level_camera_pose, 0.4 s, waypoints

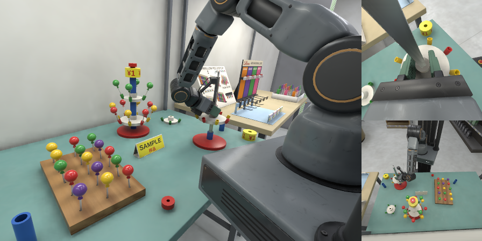R 156 218 759, 80 48 37, 42 1 -91, 31. Base. Camera 365, 2 34 94, 100 -7 0
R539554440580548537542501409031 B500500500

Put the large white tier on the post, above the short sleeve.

R539567440579548537542501409000
